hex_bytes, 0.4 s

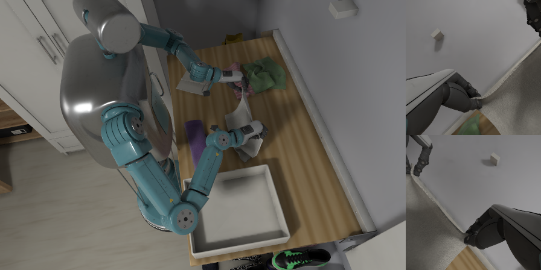R 128 924 580, 43 88 20, 80 -47 37, 0, tips 15 35 125, 21 49 125, 5 47 125. L 83 923 820, 47 88 2, -88 47 -4, 0, tips 15 -37 126, 22 -53 126, 5 -49 126. Base. Camera 1915, -9 84 54, 99 11 0

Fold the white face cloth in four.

7C186096C84C7AB88AFFF8008008008008008008008008007DE7979787A57D67C1FFF800800800800800800800800800800800800
